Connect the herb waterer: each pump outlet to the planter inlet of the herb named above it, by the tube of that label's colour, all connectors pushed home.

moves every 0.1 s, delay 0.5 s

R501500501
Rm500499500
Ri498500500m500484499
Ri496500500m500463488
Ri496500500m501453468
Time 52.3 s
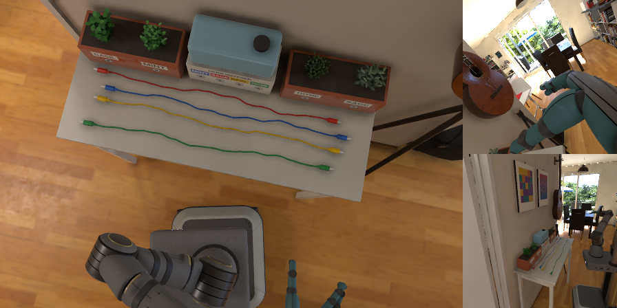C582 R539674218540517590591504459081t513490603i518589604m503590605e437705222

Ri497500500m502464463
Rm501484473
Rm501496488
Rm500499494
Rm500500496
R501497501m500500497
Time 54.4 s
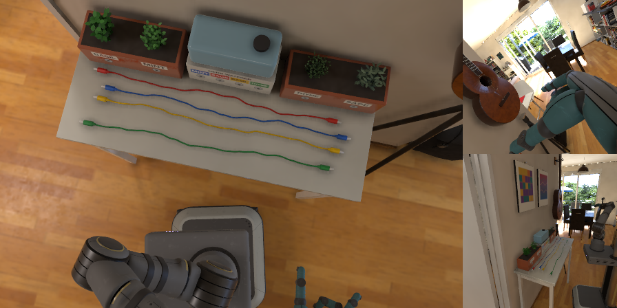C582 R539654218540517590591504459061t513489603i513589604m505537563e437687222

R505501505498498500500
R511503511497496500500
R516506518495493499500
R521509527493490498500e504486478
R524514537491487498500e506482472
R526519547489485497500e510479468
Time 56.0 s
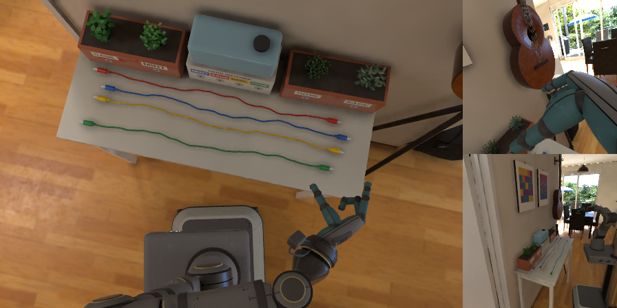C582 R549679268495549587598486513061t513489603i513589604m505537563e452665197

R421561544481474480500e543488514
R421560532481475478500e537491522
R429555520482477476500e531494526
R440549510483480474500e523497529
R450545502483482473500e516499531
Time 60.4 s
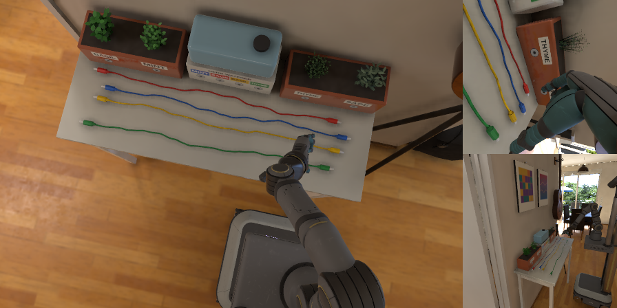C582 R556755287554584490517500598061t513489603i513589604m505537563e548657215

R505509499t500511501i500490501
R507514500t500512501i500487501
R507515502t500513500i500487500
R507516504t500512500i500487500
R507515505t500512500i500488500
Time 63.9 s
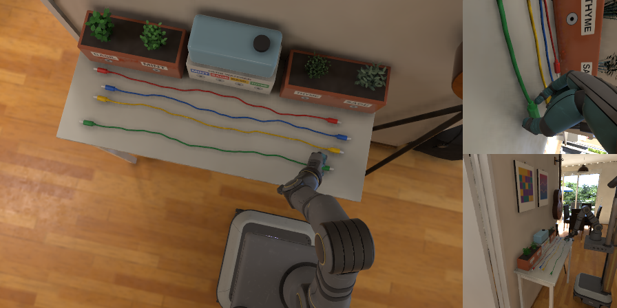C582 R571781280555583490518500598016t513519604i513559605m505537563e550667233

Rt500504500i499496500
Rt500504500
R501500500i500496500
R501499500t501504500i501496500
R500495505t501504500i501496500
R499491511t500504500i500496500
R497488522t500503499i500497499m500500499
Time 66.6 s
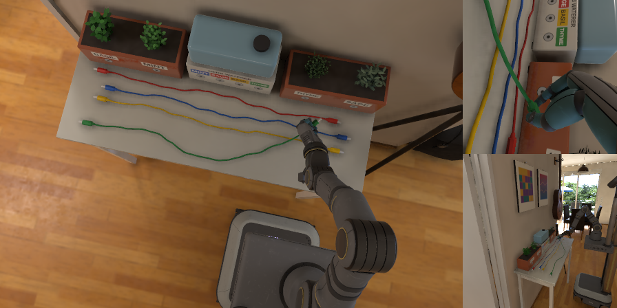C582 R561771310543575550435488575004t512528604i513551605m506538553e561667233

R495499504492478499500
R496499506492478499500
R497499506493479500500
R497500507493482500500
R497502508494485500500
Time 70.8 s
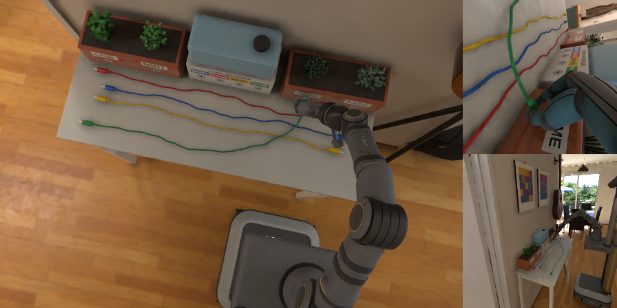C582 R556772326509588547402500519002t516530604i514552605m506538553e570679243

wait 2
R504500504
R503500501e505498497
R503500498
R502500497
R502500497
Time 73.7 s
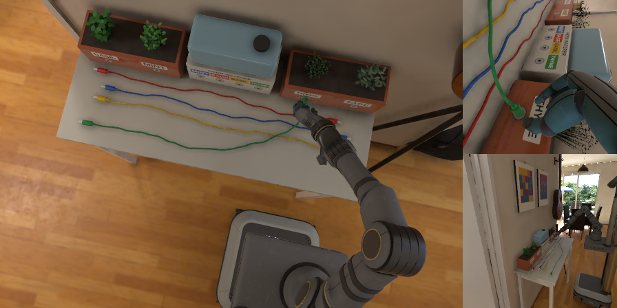C582 R556763321529572563414491551015t513520604i513559605m506536561e568668232

R508496499504522507500
R508497500502521507500
R508499501500521508500
R508501501497521508500
R508502501495521508500
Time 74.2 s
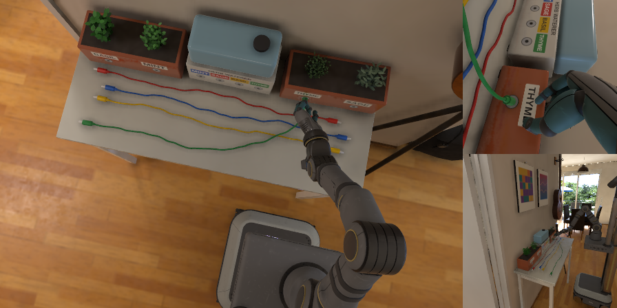C582 R558760320545564562434477572016t513520604i513559605m506537562e561667232

R507503501493520507500
R507503502492520507500
R507504502490520507500
R506504502489519506500
R506504501489518505500
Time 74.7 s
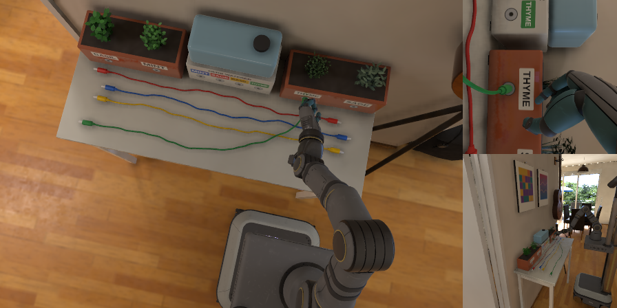C582 R562759320555570546464470588016t513520604i513559605m506537562e557667233

R505504501488518505500
R505505501488517504500
R505506501489515504500
R506508500490513503500
R508510499
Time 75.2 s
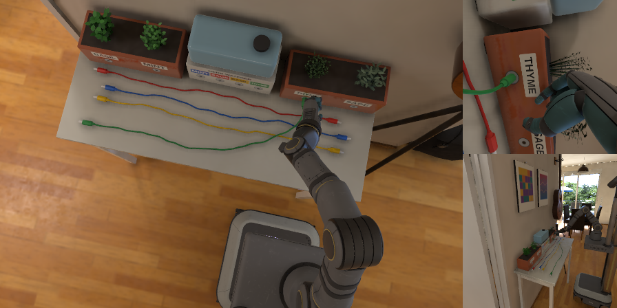C582 R565761320558580518495482598016t513520604i513559605m506537562e552668235

R509512499
R507509498499501500500
hold
R502501499
hold
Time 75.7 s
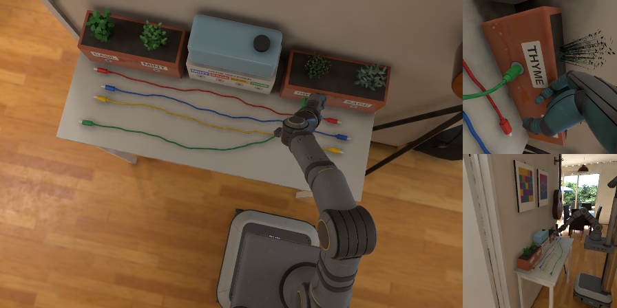C582 R567764319554584493517497598016t513520604i513559605m506537562e552672239

hold
R504505500
R508510499
R513518497
R516523496
R517526496
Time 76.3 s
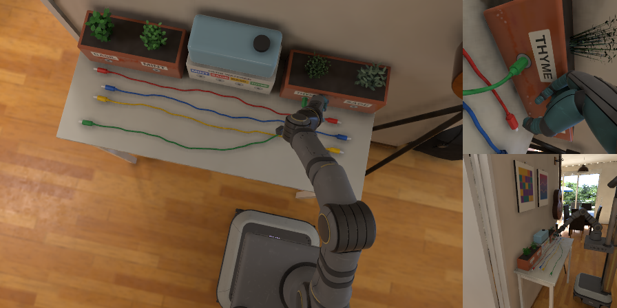C582 R569767319554584489521500598016t513520604i513559605m506537562e553674241

R517525497
R514520497
R511514498
R506508498
hold
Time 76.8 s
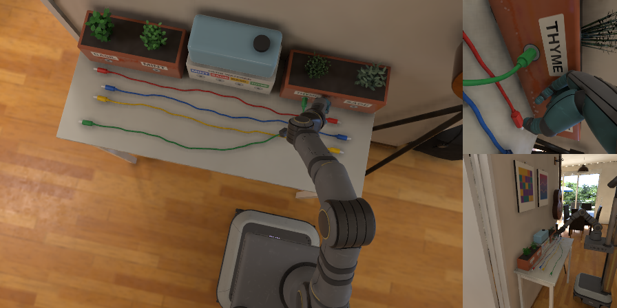C582 R574774318554584488521500598016t513520604i513559605m506537562e554677244

hold
R501500500
hold
Rt500502500i500498500
Rt500504500i500496500
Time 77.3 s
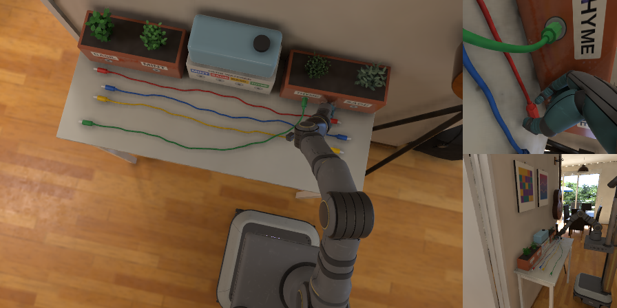C582 R578781317554584489521500598016t513520604i513559605m506537562e555680246

R501501500
Rt500504500i500496500
Rt500503500i500496500
R501500500t500503500i500495500
R500499499t500503500i500495500
R500494497t501503500i501494500
R500489495500499500500t500504500i501494500
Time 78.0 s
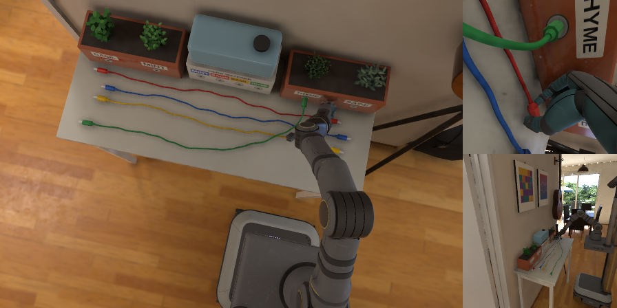C582 R578781317554584489521500598011t512523604i513556605m506537562e555680246

R501486494502496500500t500502500i500496499
R502487493503491499500t501507498i501493497m500500498
R502490494505487499500t501512496i502489495m500500497
R502492494506483498500
R502494494506481498500t501513496i502488496m500500497
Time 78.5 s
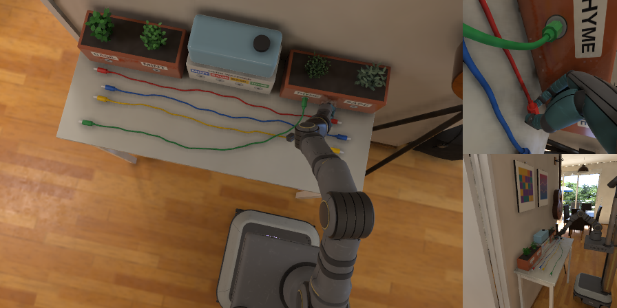C582 R578780316554584489521500598006t513526604i513552606m506537562e555679246

R502494494506480498500
R503494494506479498500m500500497
R504495494506479497500
R504495495505478496500
R504495495504478496500m500500498
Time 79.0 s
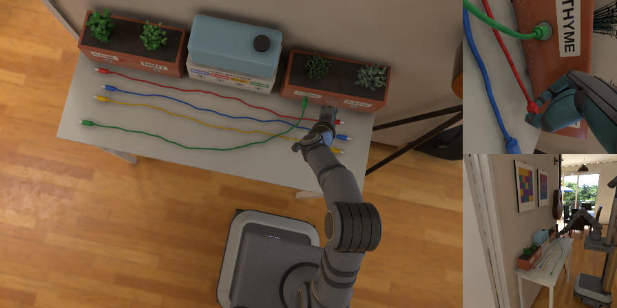C582 R579776314556583504503493600004t513527604i513550605m506537560e556674241

R505495495503478496500
R506495495502478497500
R507497495501478497500m500500498
R507497496500478496500e526501487
R508498496498478496500
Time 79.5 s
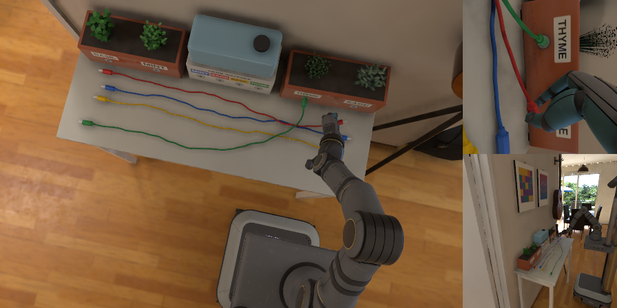C582 R580773312554578531468485594004t513527604i513550605m506537556e565670235

R508497497497478497500
R509498497496478497500
R509498497496478497500
R509499497495478498500
R509499498494478498500
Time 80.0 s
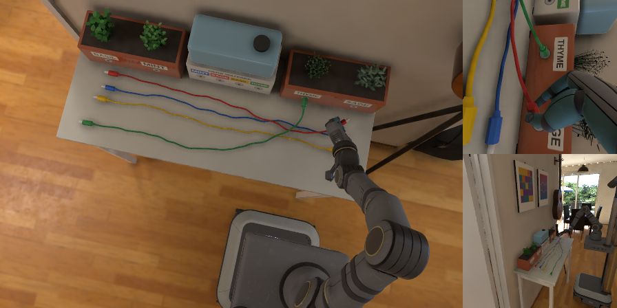C582 R583771311545575549438487577004t513527604i513550605m506537554e576670230

R509499498493479498500
R509499498493479499500
R509500499492480500500
R508501499492480500500
R507501500492483500500
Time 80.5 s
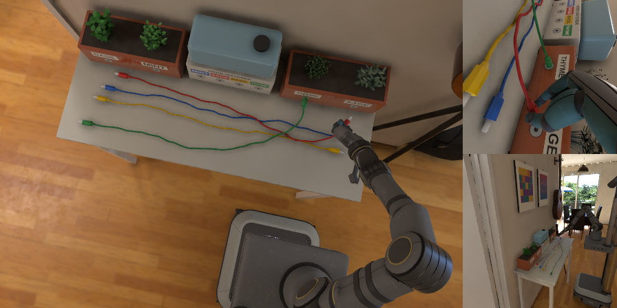C582 R586770310530577556416494553004t513527604i513550605m506537554e585672225

R507501501494486500500
R507504503496491500500
R506505505497494500500
R504505504
hold
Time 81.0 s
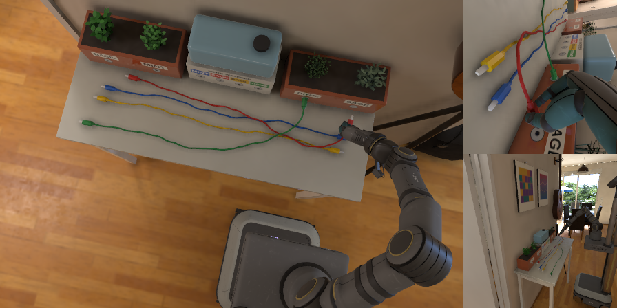C582 R589770309514583554403499526004t513527604i513550605m506537554e586675229

hold
hold
hold
hold
R500499501
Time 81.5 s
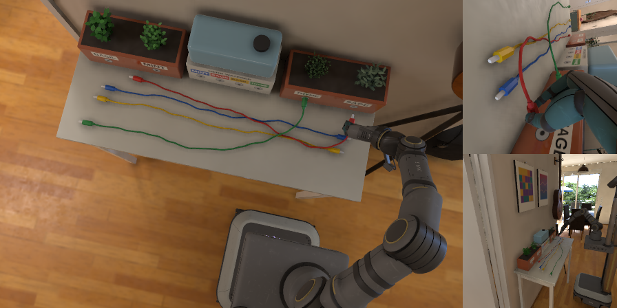C582 R591772311509586551401500517004t513527604i513550605m506537554e587679233

R499499501
hold
hold
R500499500
hold
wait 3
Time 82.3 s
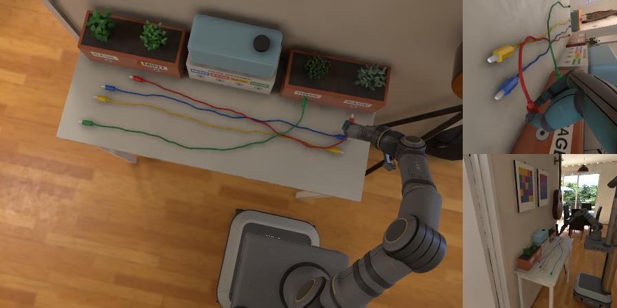C582 R591772311509585551401500517004t513527604i513550605m506537554e587679233

R501500502
R501500505499500500500
R502500508
R502499509498500500500
R502500509
R502500509
R501500508
R501499507
R501499506
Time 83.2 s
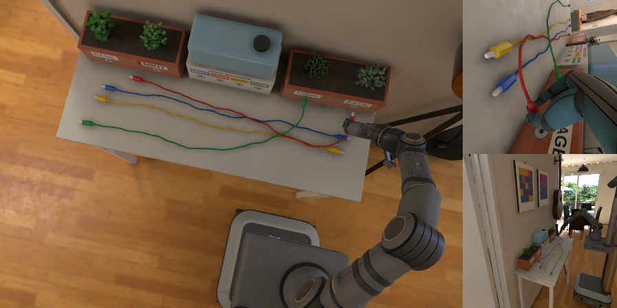C582 R592772313509586550401500517004t513527604i513550605m506537554e586680234

R501499505
R501500505
R501500505
hold
hold
